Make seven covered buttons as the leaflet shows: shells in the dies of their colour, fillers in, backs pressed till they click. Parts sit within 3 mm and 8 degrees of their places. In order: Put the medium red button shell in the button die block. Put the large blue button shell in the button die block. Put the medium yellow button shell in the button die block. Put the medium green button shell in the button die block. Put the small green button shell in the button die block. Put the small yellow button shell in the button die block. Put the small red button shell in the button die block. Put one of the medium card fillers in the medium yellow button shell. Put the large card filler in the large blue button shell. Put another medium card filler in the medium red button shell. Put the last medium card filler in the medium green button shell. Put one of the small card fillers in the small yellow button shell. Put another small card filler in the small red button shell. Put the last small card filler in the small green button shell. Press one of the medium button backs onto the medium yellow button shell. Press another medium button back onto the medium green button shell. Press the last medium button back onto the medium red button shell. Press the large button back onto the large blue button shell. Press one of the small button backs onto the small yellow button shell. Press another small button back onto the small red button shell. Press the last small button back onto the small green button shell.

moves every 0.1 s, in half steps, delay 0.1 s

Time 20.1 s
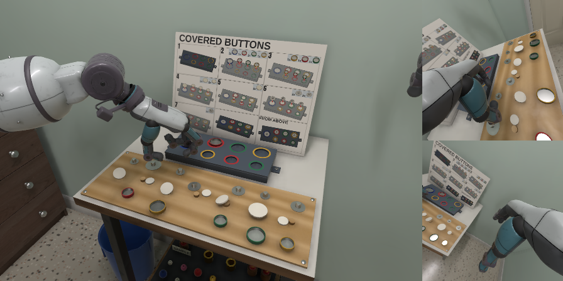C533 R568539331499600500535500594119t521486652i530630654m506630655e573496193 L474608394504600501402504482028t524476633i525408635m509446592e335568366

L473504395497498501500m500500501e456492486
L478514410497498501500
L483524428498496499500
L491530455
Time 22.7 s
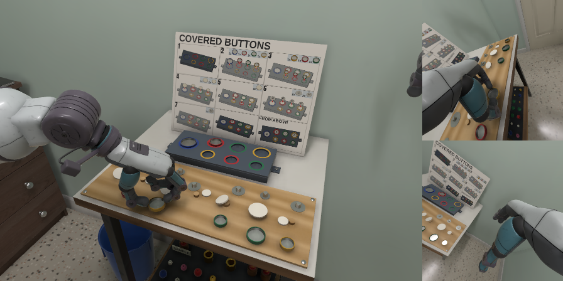C533 R568539331500600500535500594119t521486652i530630654m506630655e573496193 L469614370504600500402504481016t525468634i526418636m509445586e327570363

L550450536500512500500
L576472552500512500500m500500496e581488528
L591490563500512500500e599494529
L594496566500510500500m500500496e598498525
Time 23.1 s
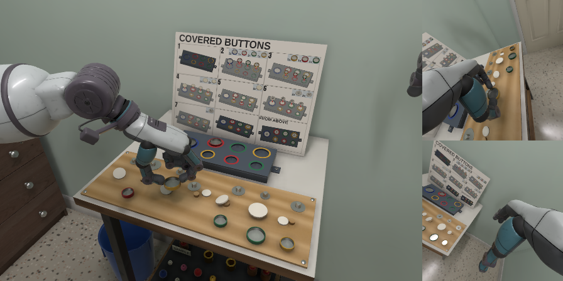C533 R568539331500600500535500594119t521486652i530630654m506630655e573496193 L482606379504600499401504490016t525468634i526418636m509445582e342567368

L593498563500510500500e600500521
L593500563501510498500m500499498
L593500563503512499500
L592500565503512499500
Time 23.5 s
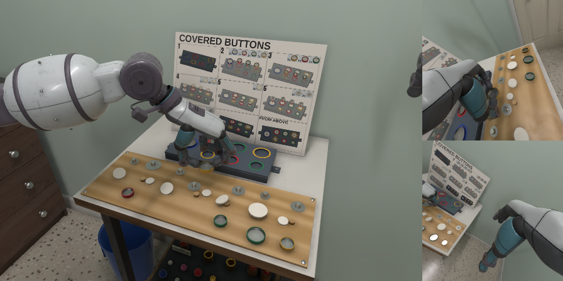C533 R568539331500600500535500594119t521486652i530630654m506630655e573496193 L501606392504600498400504498017t525468634i526418636m509445579e364568372

L593500563503510499500e610498501
L594502564503510499500e617496496
L594500564503510499500e625494488
L591504563503510499500e628494481
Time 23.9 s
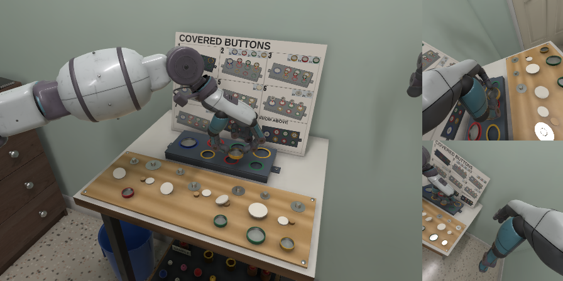C533 R568539331500600500535500594119t521486652i530630654m506630655e573496193 L520606405503600498400504506017t525468634i526418636m509444579e388567371

L580510556503510499500e621494476
L565520545503510499500e607498474
L542524529503508499500e572502479
L522526516503506499500
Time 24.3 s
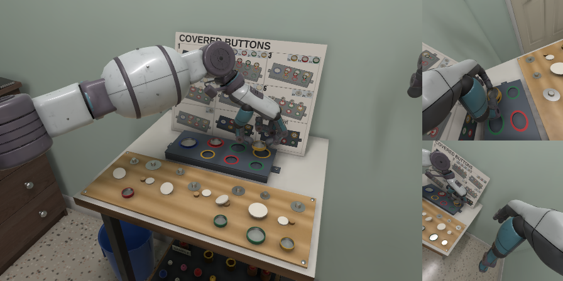C533 R569539331500600500535500594119t521486652i530630654m506630655e573496193 L534609414504600497401504513017t525468634i526418636m509444579e410566366

L506520507
L501512503
L499506502
hold
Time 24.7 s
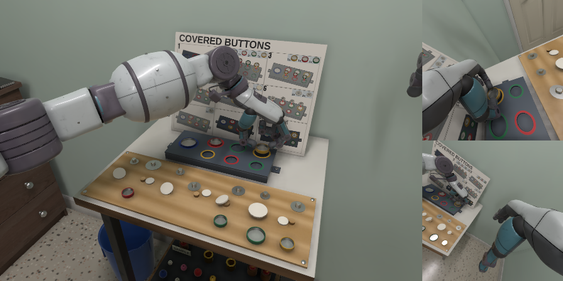C533 R568539331500600500535500594119t521486652i530630654m506630655e573496193 L535612415504600498401504514017t525468634i526418636m509444579e412568365

hold
hold
L500504500
L502510501
L502514501
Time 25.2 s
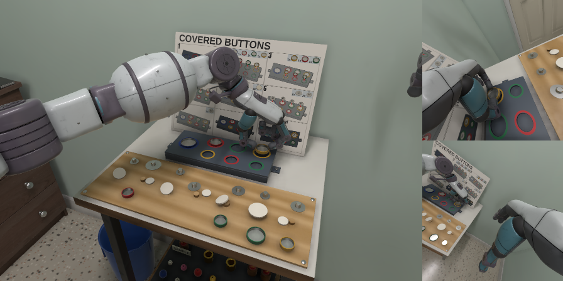C533 R568539331500600500535500594119t521486652i530630654m506630655e573496193 L535613415504600498401504514017t525468634i526418636m509444579e412568365

L500512500
L500508500
L500506500
hold
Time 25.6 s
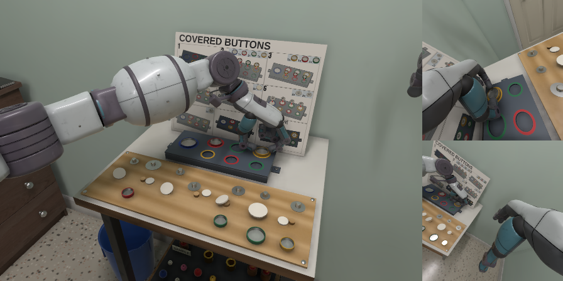C533 R568539331500600500535500594119t521486652i530630654m506630655e573496193 L535615415504600498401504514017t525468634i526418636m509444579e413569365

hold
L500500500500498500500t500498499i501505498
L500498500500494500500t500499499i500502499
L500488500500492500500t500501500i500499500
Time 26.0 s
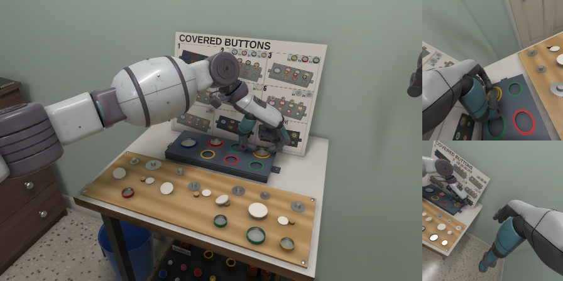C533 R568539331500600500535500594119t521486652i530630654m506630655e573496193 L535615415504600498401504513017t525468634i526418636m509444579e412570365

L497476497500492500500
L493466475500492500500t500502500i500498500
L487468449500490500500t500503500i499495500m500501505e444488519
L481478422500488500500t500506500i499493499m500502509e425490522
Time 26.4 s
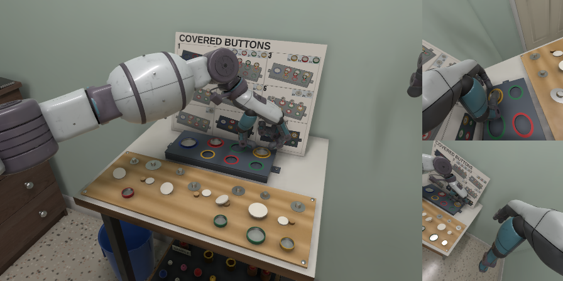C533 R568539331499600500535500594119t521486652i530630654m506630655e573496193 L534610412504600498400504507019t525470634i526416636m509444579e405567368

L479490406500488500500i499493499m500502509e424494520
L479498397500490500500m500500508e433498515
L479500397498490499500m500499505e441494512
L479500397498488499500m500499504e449490508
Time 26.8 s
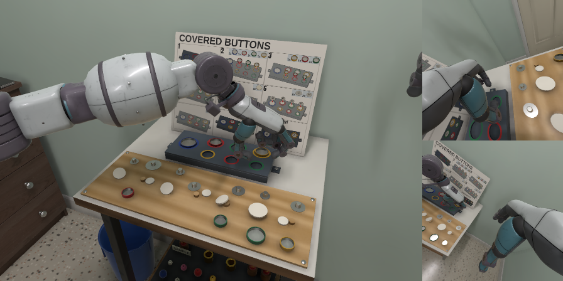C533 R568539331499600500535500594119t521486652i530630654m506630655e573496193 L530608393504600500400504499027t525475634i525409635m509446590e391566371

L479502397497488501500e458490506
L479500395497490501500e465490505
L479502397497490501500e472492503
L480500398498488499500e480492502
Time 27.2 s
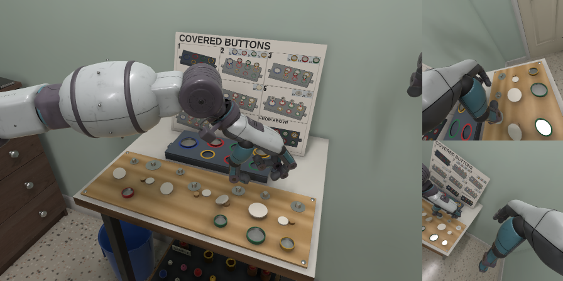C533 R568539331499600500535500594119t521486652i530630654m506630655e573496193 L525609372504600500401504491028t525475634i525409635m509446593e383564372

L481502403500488500500e484494502
L482512414499488502500e496502500
L488526432499490502500e500510500
L493532460497492501500
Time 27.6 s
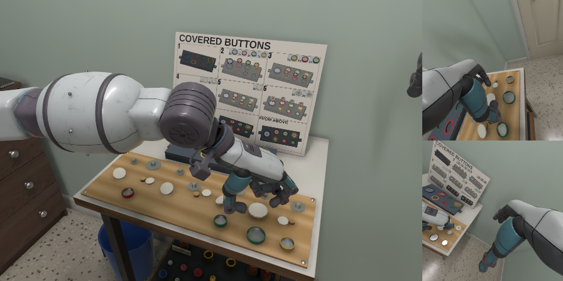C533 R568539331499600500535500594119t521486652i530630654m506630655e573496193 L521610353504600500402504482028t525475634i525409635m509446593e381564372

L497530481498494499500
L500518496
L501512498
hold
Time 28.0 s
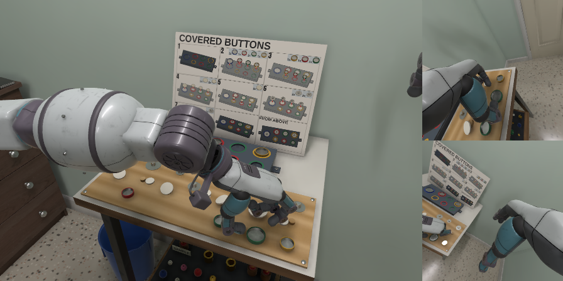C533 R568539331500600500535500594119t521486652i530630654m506630655e573496193 L521615350505600500403504478028t525475634i525409635m509446593e381567372

hold
hold
L500510500t500496499i500504500
L500518500t499494499i500505500
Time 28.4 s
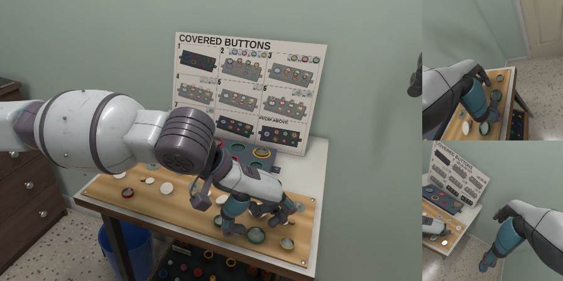C533 R568539331500600500535500594119t521486652i530630654m506630655e573496193 L521616350504600500402504478027t525475634i525409635m509446593e381567372

L500520500i500505500
L500514500t500497500i501505500
Lt500498500i500505500
L500504500i500505500
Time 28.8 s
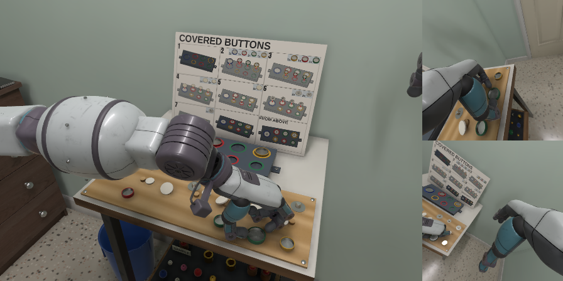C533 R568539331500600500535500594119t521486652i530630654m506630655e573496193 L521619350504600500402504478018t524469633i526416635m509446593e381569372

Lt500498500i501505500
L500502500t500501500i500501500
Lt500499499i500502499m500500498
Lt500498499m500501496
L500500500t501496499i501504499
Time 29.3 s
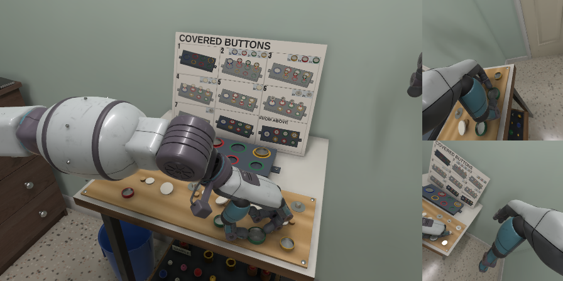C533 R568539331500600500535500594119t521486652i530630654m506630655e573496193 L521619350504600500402504478017t524469633i526418635m509446591e381569372

L500488500499502502500m500500496
L499470502500506500500t500497499m500500496e499476502
L498448514500510500500i501505498m500500496
L497436532500512500500t500496499i501506498m500500496
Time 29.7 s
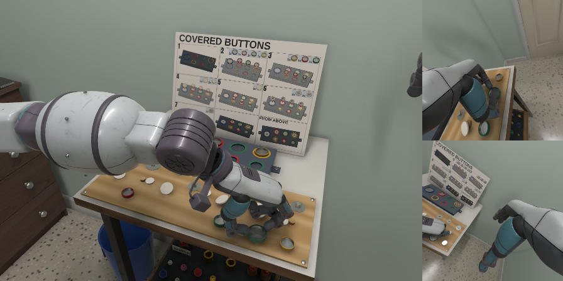C533 R568539331499600500535500594119t521486652i530630654m506630655e573496193 L521614351504600500402504482015t525468633i526418636m509446586e381565372

L496450566500512500500
L497472599500512500500m500500496
L495492618500512500500e487500501
L497498618500512500500e496502500
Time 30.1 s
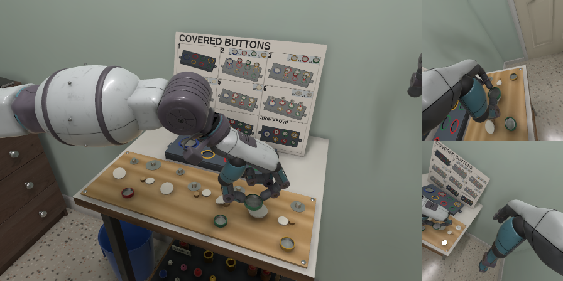C533 R568539331500600500535500594119t521486652i530630654m506630655e573496193 L520607368504600499400504491015t525468634i526418636m509446581e378563372

L497500618500512500500m500499498e509508499
L496500616500512500500e516512498
L496498616501512498500e520512498
L496500616501512498500e534512497
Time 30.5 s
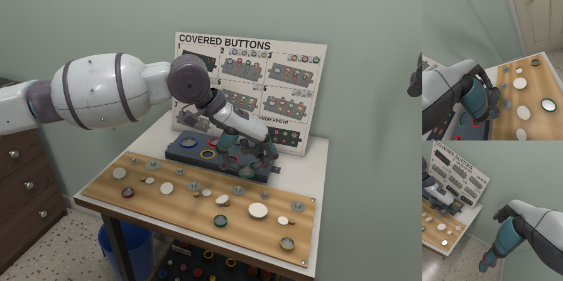C533 R568539331500600500535500594119t521486652i530630654m506630655e573496193 L519606392504600498400504500016t525468634i526418636m509445579e381565372

L498502617502512501500e544506495
L499504615502512501500e555502493
L498508601502512501500e556500491
L498518582502512501500
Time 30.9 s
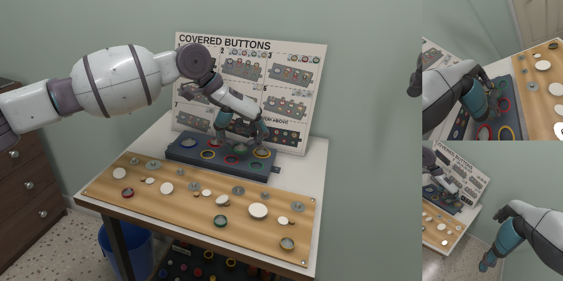C533 R568539331500600500535500594119t521486652i530630654m506630655e573496193 L519607415504600497400504509016t525468634i526418636m509445579e392566371

L500522552503510499500
L502526525503508499500
L501520509
L501512503
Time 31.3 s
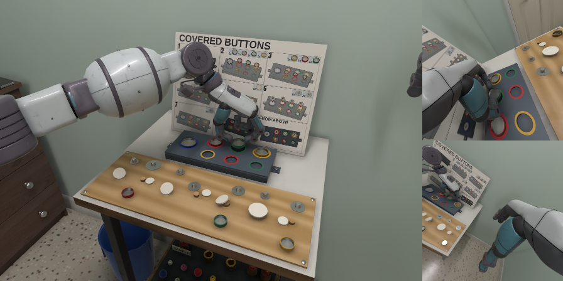C533 R568539331500600500535500594119t521486652i530630654m506630655e573496193 L519612422505600498401505515016t525468634i526418636m509445579e398568369

L500506500
hold
hold
hold
L501504503
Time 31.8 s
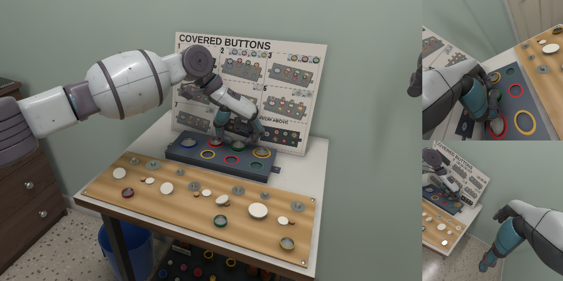C533 R568539331500600500535500594119t521486652i530630654m506630655e573496193 L519613422505600498401505514016t525468634i526418636m509445579e398569369

L500508504
L501512503
L502510501
L502508501
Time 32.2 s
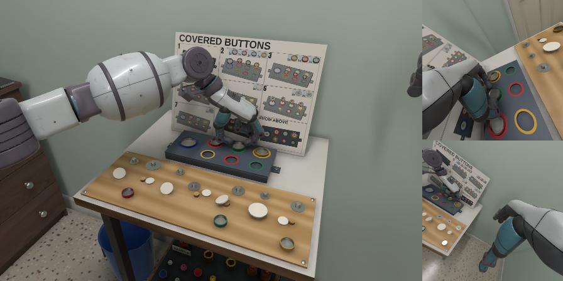C533 R568539331500600500535500594119t521486652i530630654m506630655e573496193 L519615422505600498401505514016t525468634i526418636m509445579e399570369

L500506500
hold
hold
L500498500
L500490500
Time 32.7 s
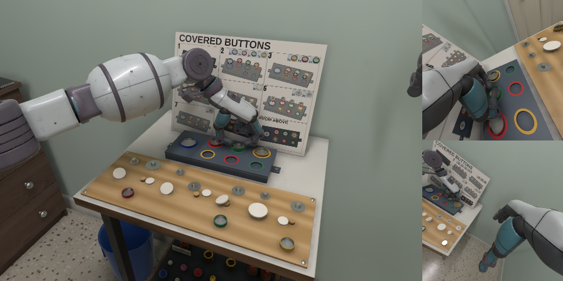C533 R568539331500600500535500594119t521486652i530630654m506630655e573496193 L519615423505600498401505514016t524468634i526419636m509445579e399570369

L500486500
L500486500
hold
hold
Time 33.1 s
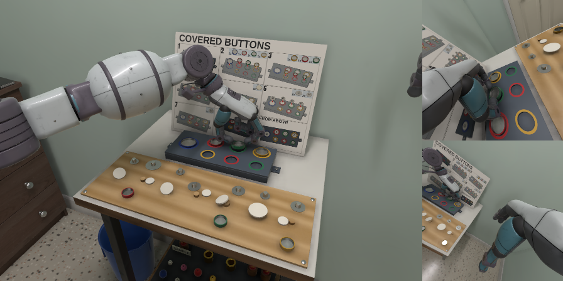C533 R568539331500600500535500594119t521486652i530630654m506630655e573496193 L519613422505600498401505514016t525468634i526419636m509445579e399569369

L500500500
hold
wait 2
L502504501509500499500
L501508503518500499500
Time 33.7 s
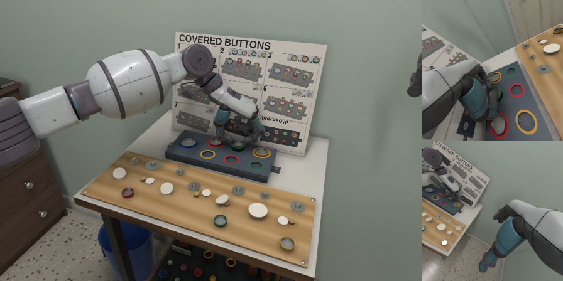C533 R568539331500600500535500594119t521486652i530630654m506630655e573496193 L519612423505600499401505514016t525468634i526419636m509445579e398569369

L500510500522500499500
L499508497520500498500e467498506
L500508496513500499500e479496504
L498506499e490498502
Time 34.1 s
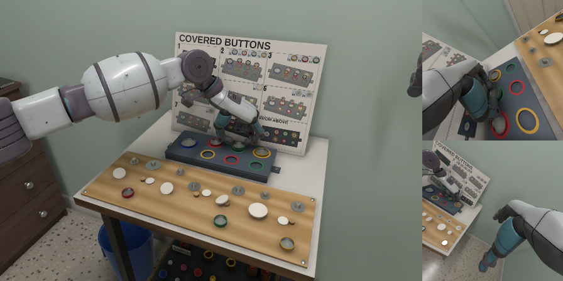C533 R568539331499600500535500594119t521486652i530630654m506630655e573496193 L519614423505599513401503515016t525468634i526419636m509445579e392569370

Le496500500
L501502503
hold
hold
